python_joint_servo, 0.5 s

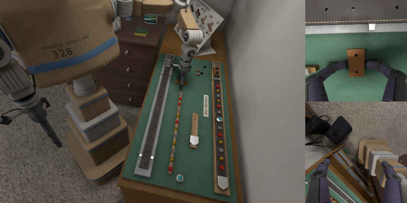R joints 129 35 -116 130 -68 21 3, 308 -236 214, 0 1 -100, -100 1 0, 126, tips 0 -74 146, 0 74 147. L joints 79 73 -103 99 -66 -7 63, 302 487 10, 0 0 -100, -62 78 0, 45, tips 0 31 130, 0 -31 130. Torso joints 515. Base. Camera 772 -194 757, -47 45 -76, 65 76 4
right.servo_j([2.251, 0.610, -2.023, 2.272, -1.181, 0.370, 0.050])
right.gripper.move(0.126)
right.move_thumb(0.000, -0.074, 0.146)
right.move_index(0.000, 0.074, 0.147)
left.servo_j([1.381, 1.281, -1.796, 1.724, -1.159, -0.124, 1.097])
left.gripper.move(0.045)
left.move_thumb(0.000, 0.031, 0.130)
left.move_index(0.000, -0.031, 0.130)
torso.move(0.515)
base.move(0.000, 0.000, 0.000)

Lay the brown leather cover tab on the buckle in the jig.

right.servo_j([2.251, 0.609, -2.022, 2.270, -1.181, 0.370, 0.050])
left.servo_j([1.376, 1.282, -1.796, 1.722, -1.153, -0.125, 1.095])
left.gripper.move(0.034)
left.move_thumb(0.000, 0.024, 0.130)
left.move_index(0.000, -0.027, 0.131)
